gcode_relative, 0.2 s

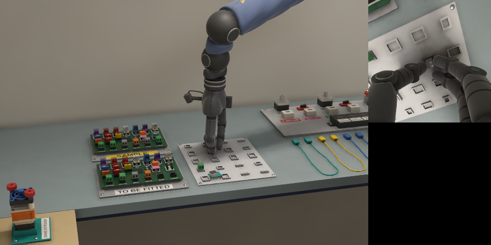R 775 -176 27, 3 -2 -100, 31 -95 3, 9, tips 0 -16 176, 15 16 178, -15 16 178. Base. Camera 6 1234 774, 48 -78 -39, -85 -52 -1

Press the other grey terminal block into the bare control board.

G91 G1 X0.0 Y0.0 Z0.0 A0.0 B0.0 C0.0 S4.7
M100 (middle) 0.0 -1.9 0.1
